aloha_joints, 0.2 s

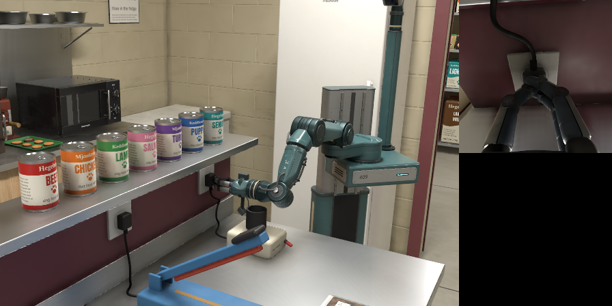R joints 72 -24 69 74 -92 88 54, 208 -587 1069, -71 -71 0, 71 -71 1, 0, tips 0 5 117, 10 -7 118, -10 -7 118. Torso joints 761. Camera 1734 -925 1594, -93 23 -27, 24 97 2
[1.261, -0.423, 1.204, 1.297, -1.614, 1.536, 0.940, 0.00, 0.000, 0.005, 0.117, 0.010, -0.007, 0.118, -0.010, -0.007, 0.118, 0.761]

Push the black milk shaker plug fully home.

[1.260, -0.420, 1.208, 1.291, -1.618, 1.536, 0.938, 0.00, 0.000, -0.008, 0.123, 0.010, 0.008, 0.124, -0.010, 0.009, 0.124, 0.761]
